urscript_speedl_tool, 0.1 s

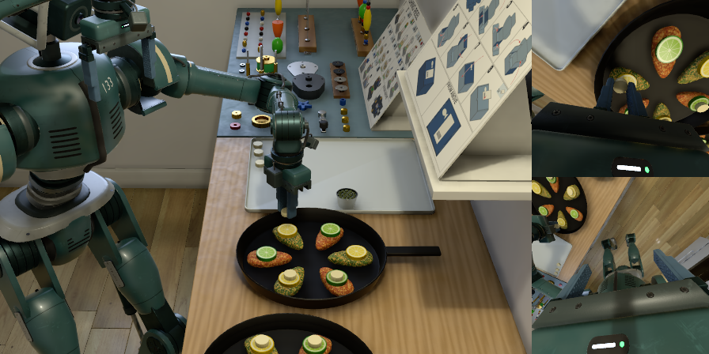R -247 539 1170, 0 100 0, -66 0 -75, 110. L 41 941 1370, 0 100 -1, 58 -1 -81, 23. Base. Camera 1014, 0 53 85, 100 1 0

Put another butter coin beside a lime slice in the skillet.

speedl(in_tool([0.000, 0.000, 0.000, 0.00, 0.00, 0.00]), a=5) # right
rq_move(0) # right
speedl(in_tool([-0.180, 0.110, 0.008, 0.00, 0.00, 0.00]), a=5) # left
rq_move(205) # left
set_base([0.000, 0.000, 0.00])
